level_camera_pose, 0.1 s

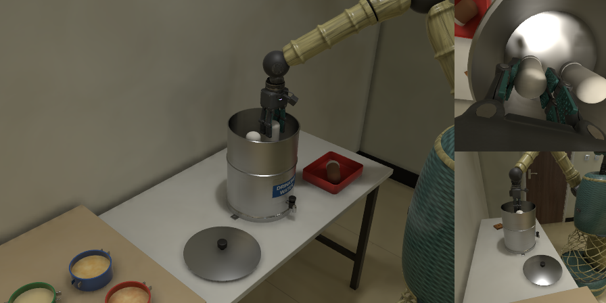R 159 809 1475, 0 100 -1, -79 0 -61, 46. Camera 1093, 0 52 85, 100 -1 0
R540702619500600499421500439046

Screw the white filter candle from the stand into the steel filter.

R540703618501600500402501481036
